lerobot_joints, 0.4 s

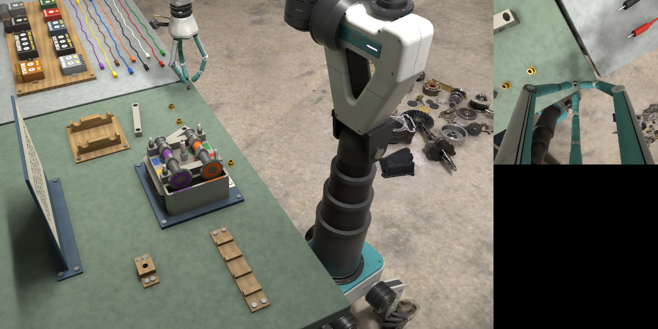R joints 97 121 -92 123 -91 92 -18, 221 -509 39, 0 0 -100, -94 -34 0, 19, tips 0 -16 199, 14 8 199, -14 8 199. Torso joints 326. Camera 760 571 777, -42 -60 -68, -82 57 0
{"j1.pos": 96.9, "j2.pos": 120.8, "j3.pos": -92.2, "j4.pos": 122.8, "j5.pos": -91.4, "j6.pos": 92.0, "j7.pos": -18.1, "grip.pos": 11, "thumb_x.pos": 0.0, "thumb_y.pos": -15.8, "thumb_z.pos": 199.1, "index_x.pos": 13.9, "index_y.pos": 7.9, "index_z.pos": 199.2, "middle_x.pos": -13.9, "middle_y.pos": 7.9, "middle_z.pos": 198.8, "t1.pos": 326.3}

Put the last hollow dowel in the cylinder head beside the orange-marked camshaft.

{"j1.pos": 96.9, "j2.pos": 120.6, "j3.pos": -92.2, "j4.pos": 122.7, "j5.pos": -91.4, "j6.pos": 92.0, "j7.pos": -17.9, "grip.pos": 11, "thumb_x.pos": 0.0, "thumb_y.pos": -15.7, "thumb_z.pos": 199.1, "index_x.pos": 14.1, "index_y.pos": 7.9, "index_z.pos": 199.1, "middle_x.pos": -13.4, "middle_y.pos": 8.1, "middle_z.pos": 198.9, "t1.pos": 326.3}
